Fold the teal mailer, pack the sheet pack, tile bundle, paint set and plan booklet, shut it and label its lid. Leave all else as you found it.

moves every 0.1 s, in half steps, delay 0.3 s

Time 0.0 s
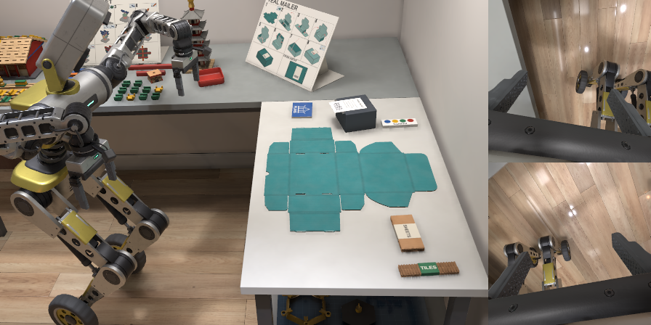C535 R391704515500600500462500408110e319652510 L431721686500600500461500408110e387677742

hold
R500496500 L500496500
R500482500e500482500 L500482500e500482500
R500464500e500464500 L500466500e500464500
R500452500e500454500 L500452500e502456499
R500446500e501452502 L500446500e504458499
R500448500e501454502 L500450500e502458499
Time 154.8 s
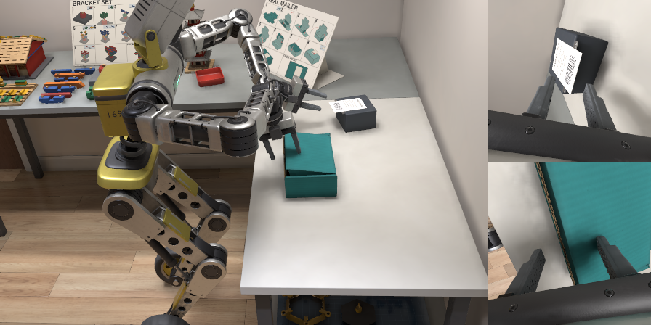C535 R513732585524597499597476495072e483669516 L549729656590541513460591494040e481673710

R500510500
R500506500
hold
hold
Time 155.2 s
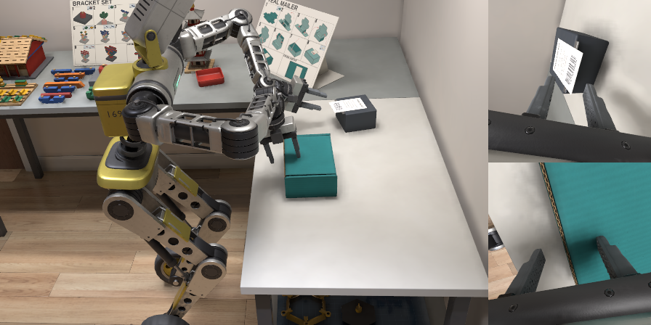C535 R512736585521598499598479495071e484671516 L549729656590540513460591494040e481673710

R500490500 L525510503
R500476500 L547518505
R501452502 L554520507
R502434495500500500493 L547516505e514504482
R509426473499500503500 L534512504
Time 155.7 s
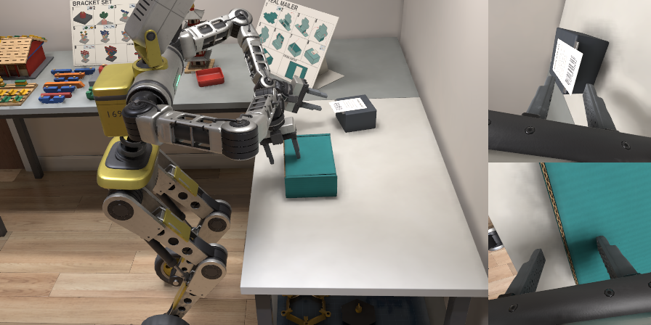C535 R512736585521598499598479495072e484671516 L551730657590541513460591494040e481673710

R519434445500500506484 L520508501500500500460
R529462420502500510500
R533490403501500513483 L502498499
R536504396500500515500 L507484502
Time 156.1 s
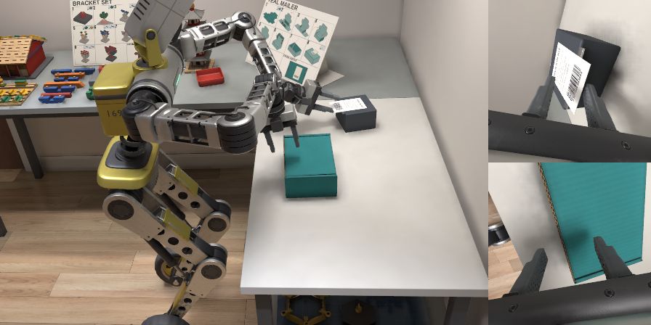C535 R513723583520598499598480495065e482665514 L561733658591540513460591494040e484674706

R537504397500500515485 L503478501
R535496398500500515500e475498473 L500452500
R534488401501500514494 L491430499
R528486418500500511500 L487416499
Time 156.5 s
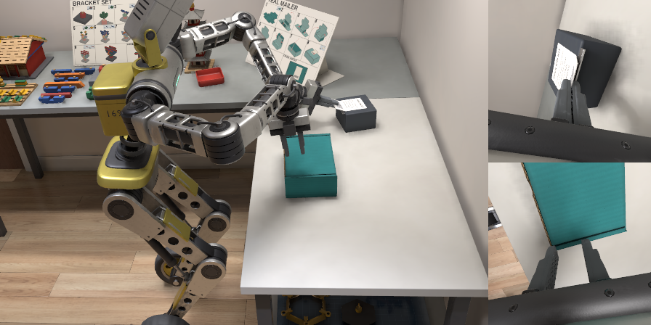C535 R520719564511599500599489495033e474665503 L562733658590541513460591494000e484674706

R520490443 L484418498e481454518
R510494470 L489446498e488466509
R503498490500500500500 L496480500
hold
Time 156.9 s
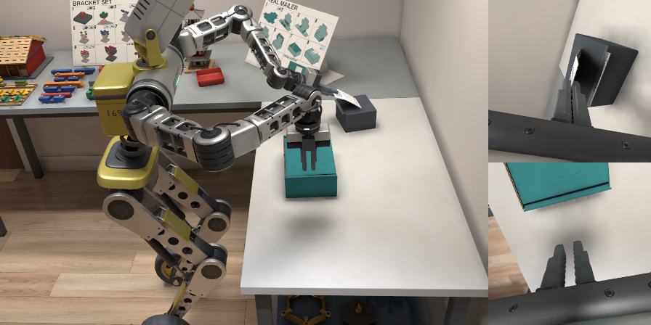C535 R527717543501600501600499495012e470665499 L561719658590541513460591494000e481668709

hold
hold
hold
R501502502
